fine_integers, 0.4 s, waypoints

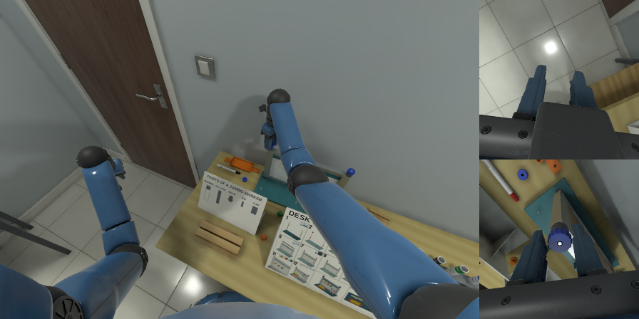R 701 -135 273, 0 0 -100, 64 -77 0, 33. L 554 488 240, 30 24 -92, 47 -88 -7, 32. Base. Head 0 52. Camera 106 0 918, 62 0 -78, 0 -100 0
70120,-13540,27295,29517,10695,-40,3348,55430,48840,24024,-28425,-6941,-5384,3247,0,0,0,-15,9000

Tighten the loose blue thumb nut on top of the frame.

70160,-13526,27452,27477,15344,6,3348,55422,48834,24035,-28424,-6942,-5384,3247,3,-3,-4,-4,9016
